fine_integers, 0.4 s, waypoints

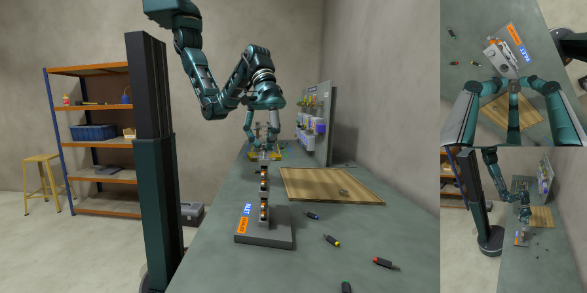R 413 -357 230, 0 0 -100, -43 90 0, 23, tips 0 -20 152, 17 10 152, -17 10 152. Base. Camera 414 -929 342, -21 96 -20, 98 21 -3
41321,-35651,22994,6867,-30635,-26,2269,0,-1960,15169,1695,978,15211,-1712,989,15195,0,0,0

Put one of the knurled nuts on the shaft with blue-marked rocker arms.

41384,-35601,22852,-2366,-31351,-21,766,0,-1488,15023,1208,586,15013,-1212,389,14889,3,0,-3
